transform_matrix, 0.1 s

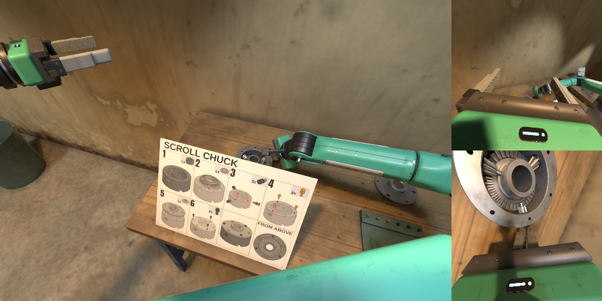R 598 -299 46, 52 9 -85, 84 11 53, 5. L 577 149 508, 43 -90 -7, -89 -44 14, 110. Base. Camera 131 -15 690, 63 -12 -76, -19 -98 0
right matrix: -0.140 0.843 0.519 0.598 0.990 0.111 0.086 -0.299 0.015 0.526 -0.850 0.046; gripper: 0.005
left matrix: 0.155 -0.887 0.435 0.577 -0.003 -0.441 -0.898 0.149 0.988 0.138 -0.071 0.508; gripper: 0.110
base: 0.000 0.000 0.000

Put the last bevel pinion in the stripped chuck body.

right matrix: -0.144 0.843 0.519 0.596 0.989 0.112 0.092 -0.292 0.019 0.527 -0.850 0.045; gripper: 0.008
left matrix: 0.154 -0.887 0.435 0.577 -0.003 -0.441 -0.898 0.149 0.988 0.137 -0.070 0.508
